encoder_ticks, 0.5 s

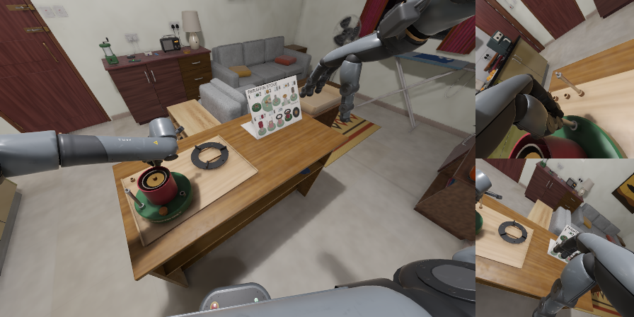R joints 36 91 6 114 -83 90 -157, 439 -244 486, 0 0 -100, 97 25 0, 96, tips 17 -13 122, 29 106 123, 6 107 125, -18 107 121. L joints 86 58 -105 99 63 -85 125, 621 280 153, -8 8 -99, -47 -88 -3, 1, tips 16 -37 123, 24 -49 124, 6 -60 125, -14 -43 56. Torso joints 704. Camera 129 -10 659, 68 -8 -73, -12 -99 0
2462,3086,2116,3343,1105,3077,258,96,17,-13,122,29,106,123,6,107,125,-18,107,121,3023,2710,858,3169,2763,1085,3469,1,16,-37,123,24,-49,124,6,-60,125,-14,-43,56,704

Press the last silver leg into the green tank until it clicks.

2460,3085,2118,3344,1105,3077,258,96,17,-13,122,29,106,124,6,107,125,-18,107,121,3038,2725,869,3183,2773,1068,3458,40,17,-16,124,26,-73,125,6,-78,125,-13,-40,65,704
